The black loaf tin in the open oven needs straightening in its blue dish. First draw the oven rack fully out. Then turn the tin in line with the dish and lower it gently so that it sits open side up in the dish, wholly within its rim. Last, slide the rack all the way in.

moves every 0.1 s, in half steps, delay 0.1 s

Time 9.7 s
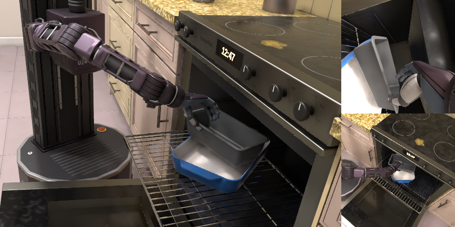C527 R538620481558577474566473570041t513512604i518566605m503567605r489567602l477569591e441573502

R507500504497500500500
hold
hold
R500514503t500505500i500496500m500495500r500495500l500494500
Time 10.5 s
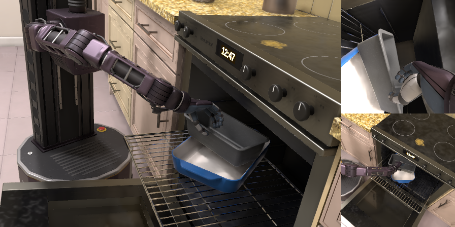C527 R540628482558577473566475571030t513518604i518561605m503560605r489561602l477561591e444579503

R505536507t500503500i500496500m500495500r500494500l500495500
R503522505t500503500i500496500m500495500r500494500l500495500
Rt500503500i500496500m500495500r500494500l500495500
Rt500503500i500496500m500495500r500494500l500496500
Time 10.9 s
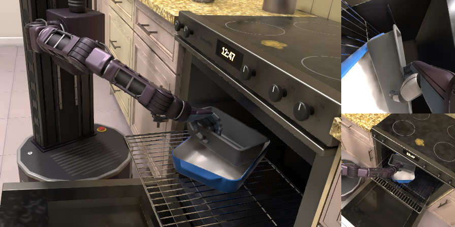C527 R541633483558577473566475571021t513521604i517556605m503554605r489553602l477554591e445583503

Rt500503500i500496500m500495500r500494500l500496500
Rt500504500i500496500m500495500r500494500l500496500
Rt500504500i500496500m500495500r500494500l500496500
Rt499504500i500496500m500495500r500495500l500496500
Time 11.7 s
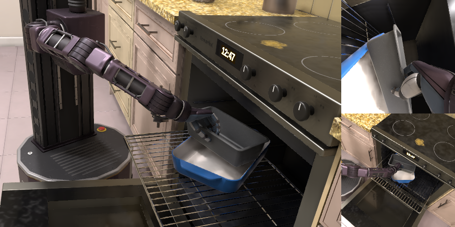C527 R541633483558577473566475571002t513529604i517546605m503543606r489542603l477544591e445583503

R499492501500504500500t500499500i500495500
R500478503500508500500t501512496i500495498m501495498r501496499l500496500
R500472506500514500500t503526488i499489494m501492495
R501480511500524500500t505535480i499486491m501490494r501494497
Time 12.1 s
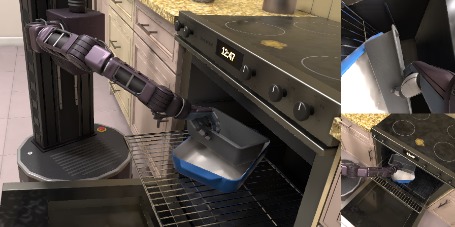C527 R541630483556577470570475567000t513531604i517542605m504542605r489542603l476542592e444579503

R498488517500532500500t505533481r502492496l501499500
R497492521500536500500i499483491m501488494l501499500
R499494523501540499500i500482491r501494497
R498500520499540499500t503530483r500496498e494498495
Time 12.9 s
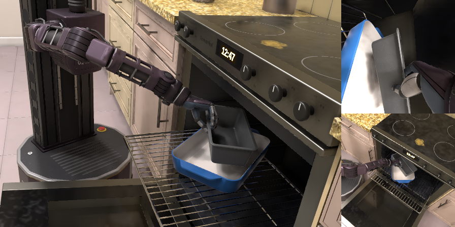C527 R540630490534577446594475524000t514533603i517544605m504541605r489540602l477539592e442576501

R507512522500540500500
R510512519499540499500
R510514519499540499500
R510516519499540499500e539540540
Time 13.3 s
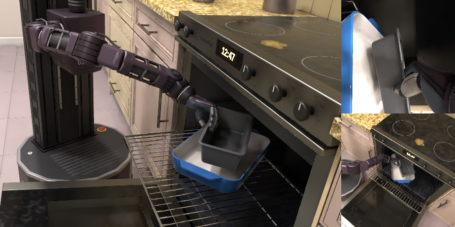C527 R542633493518577439597476497000t514533603i517544605m504541605r490540603l477539592e449580508

R510516519499538499500e538548542
R511518518499536499500
R509512516499530499500e531540546
R505508512499520499500t501530483m500489493l501499499e520532531
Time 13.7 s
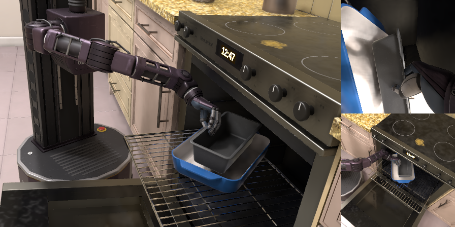C527 R543637496502577436593476474000t514533603i517544605m504541605r490540603l477539592e456589517

R502504507499512499500e512524519
R500500503
hold
hold
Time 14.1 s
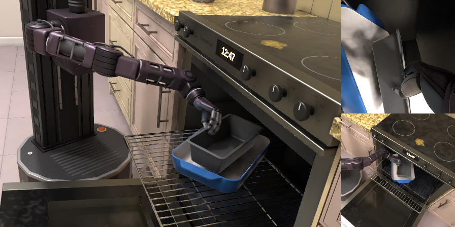C527 R543638497499577436592475469000t514533603i517544605m503541605r490540602l477539591e457592519

hold
R499506504499496499500
R499518504497492497500e492518491
R496530504494486498500e486532482
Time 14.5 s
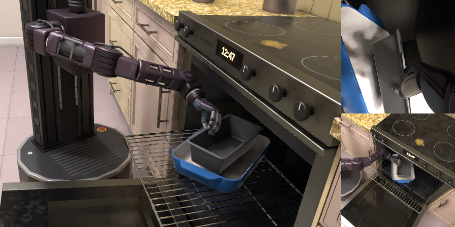C527 R543639497501577436592475471000t514533603i517544605m503541605r490540602l477539591e457593518

R495534506493484496500e483538480
R495532506496486496500e483534483
R497524503497492497500e493530493
R499516501e497524500
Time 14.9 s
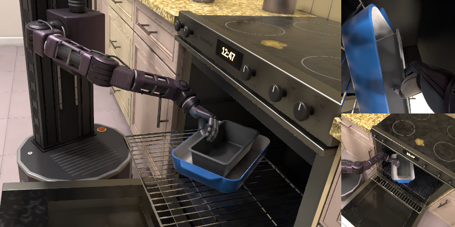C527 R543646498508575434594472480000t514533603i517544605m503541605r490540602l477539591e454600515

R500514503e499520504
Re500512503
R499504501
hold
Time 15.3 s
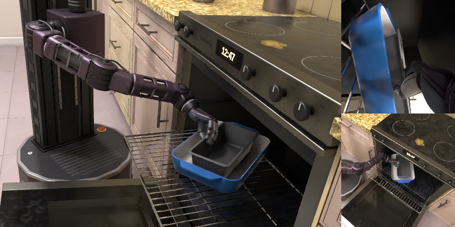C527 R543647498508574433594472481000t514533603i517544605m503541605r490540602l477539591e454602516

hold
Rt500523489i500487494m501491495r500497498
R500500500t500508497i500495498m500497498r500499499
R500498500t500499500i499501500m500501500r500501500l500501500
R499492501t500497500i498503500m500503500r500503500l500502500
R495480503500500500500t500496500i499505500m500505500r500504500l500505500
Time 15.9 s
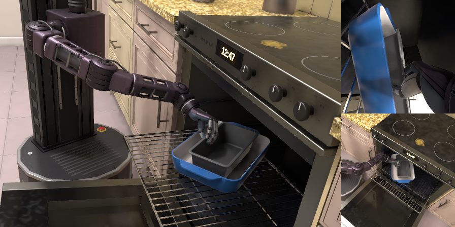C527 R543647498508574434594472481000t514531604i517545605m503543606r490541602l477539591e453602515

R490464505t499484500i500517500m501517500r500521501l499521501
R482446508t499486500i500514500m501514500r500517501l499519501
R469434502503498500500t499492500m501512500r500511499
R438448488508492497500r500505499l501507500e445446430
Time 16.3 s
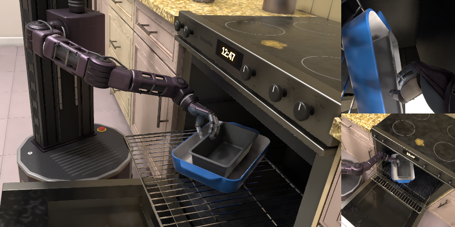C527 R540639499509574434594472481028t513518604i517560605m504557605r490558603l476558592e451596510

R408472472512488495500m500503500
R390494461515486495500
R383502457518484495500
R383504457518484495500
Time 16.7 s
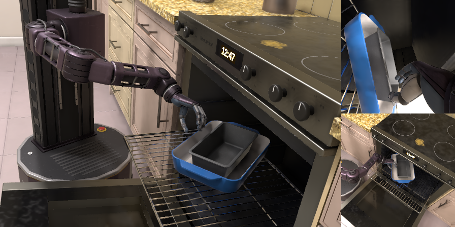C527 R523634493517579441594470486031t513517604i517561605m504561605r490562602l477563592e430590492

R386504457518484495500e358512441
R386506457518484495500
R384506456518484495500
R384506459517484496500
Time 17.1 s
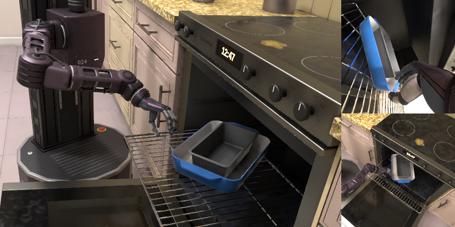C527 R500635485526585454594467493031t513517604i517561605m504561605r490562602l477563592e401591482

R386510457518482495500
R394526460518482495500
R407548466519482493500
R436574475519482493500
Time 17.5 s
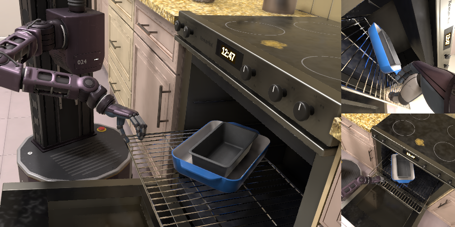C527 R481637478534588466593464500031t513517604i517561605m504561605r490562602l477563592e380591483

R467594486517484493500e471554512
R491602495514486496500e501568508
R503598500511488497500e516562506
R507574501508492497500
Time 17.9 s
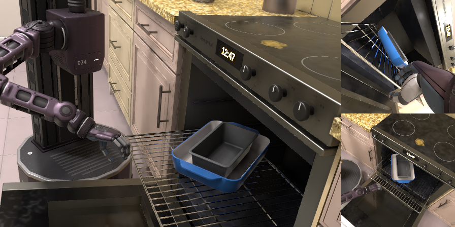C527 R473657475541589482591459506031t513517604i517561605m504561605r490562602l477563592e373602485

R504550504505494497500
R503526503
hold
hold
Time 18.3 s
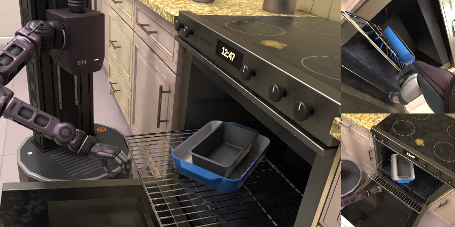C527 R474666476543589486590457508031t513517604i517561605m504561605r490562602l477563592e375607486

hold
R509498505
R517498507
R522498509
R517500507
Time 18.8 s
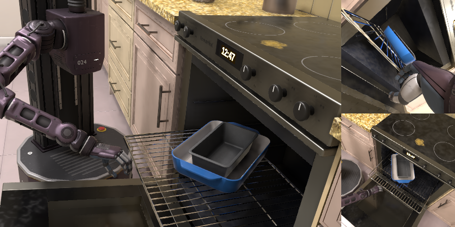C527 R476666476543589486590457508031t513517604i517561605m504561605r490562602l477563592e377607486

R519500509
R525498511
R541498515i501501500
R555498519
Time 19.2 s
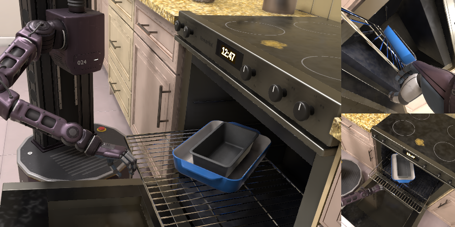C527 R480666478543589486590458508029t513517604i517560605m503559605r490562602l477563592e381609485

R571498526i501502501
R584498532m500503501
R593498534
R596498537m499504500
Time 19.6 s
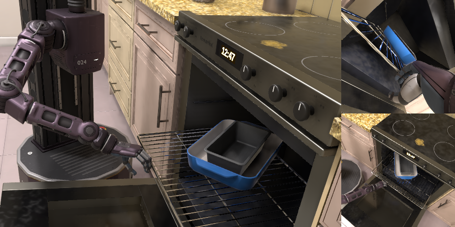C527 R494666482543589486590458508030t513517604i518560606m504560605r490562602l477563592e394613486

R596498534
R593498534
R587498532
R580498531
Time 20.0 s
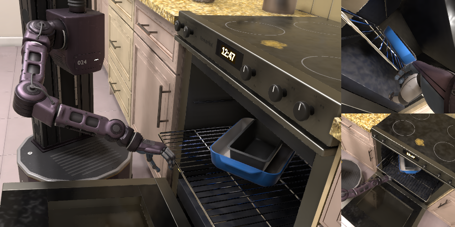C527 R512666489543589486590458508031t513517604i518561606m503561605r490562602l477563592e412615490

R572498527m501503501
R567498524
R561498522m501503501
R554498521
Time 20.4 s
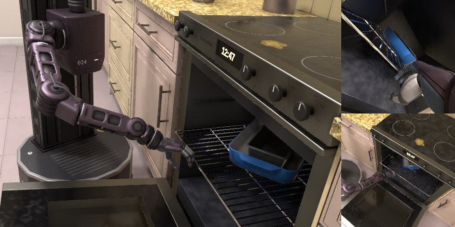C527 R526666494543589486590458508031t513517604i518561606m503561605r490562602l477563592e425615495

R545498519
R539498516i500499500
R533498514
R528498511
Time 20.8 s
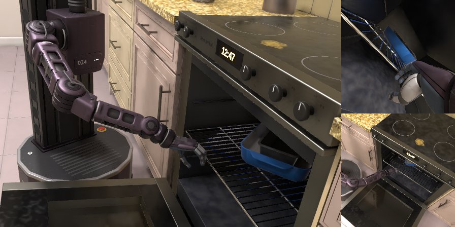C527 R535666497543589486590458508031t513517604i518561606m504561605r490562602l477563592e434614500

R520498510
R515498508
R513498506
R513498506
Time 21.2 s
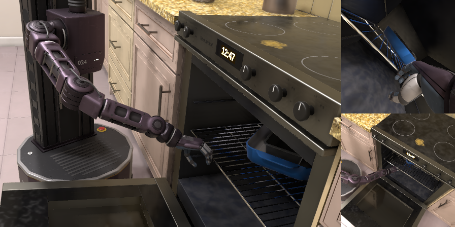C527 R539666498543589486590457508030t513517604i518560606m504560605r490562602l477563592e437613502

R512500505
Ri500504500m500508502
Ri500506500m499510502
Ri500508500m499512502
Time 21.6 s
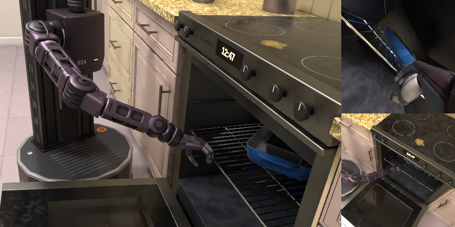C527 R540666498544589486590457508025t513517604i518556605m504555604r490562602l477563592e438613503

R506502505500500503500m499513502
Ri500510501m500514503
Ri500511501m500514502
R500500503t500489501i499524500m500526501r500511500l500511500
R489498501t500480501i499534498m500536499r500518500l500517498
R471490493t500483500i499535496m500537497r500516500
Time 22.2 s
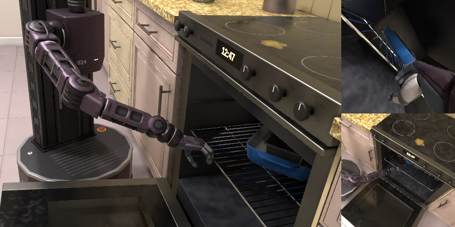C527 R538666497543589486590457507047t513507605i517568606m503567606r490572603l476574592e436614502

R448480486i500531493m500535494r500509499l500508497
R425476479i501524492m500523493
R406476470i502513495m500501500l500502499
R403478468i501490504m500486504
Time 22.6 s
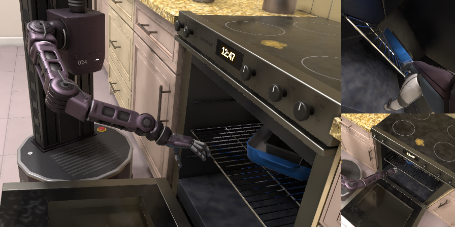C527 R525662493543589486590457508080t513498604i517600598m503600600r490581602l476581589e422613493

R406480467i500483507m500483505
R420484472i500484505m500487502
R444486482
R470492492m500497500
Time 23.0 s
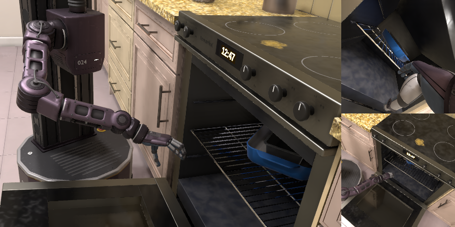C527 R510659488543589486590458508071t513498604i517582605m503581605r490581602l477580590e406610487

hold
hold
hold
hold
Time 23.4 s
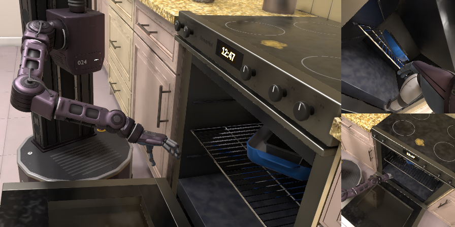C527 R508659487543589486590458508070t513498604i518581605m503580605r490581602l477580590e405610486

hold
hold
R499498501
hold
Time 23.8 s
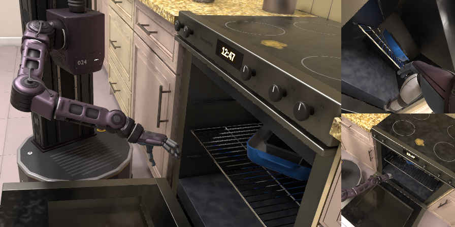C527 R508659487543589486590458508070t513498604i518581605m503580605r490581602l477580590e405609486

hold
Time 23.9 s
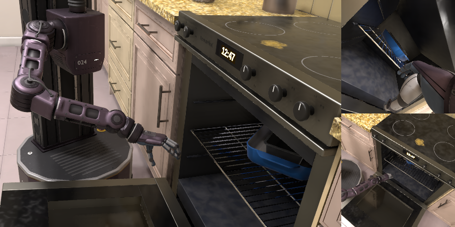C527 R508658487543589486590458508070t513498604i518581605m503580605r490581602l477580590e405609486

hold
hold
hold
hold
hold
hold
hold
R501500501
done
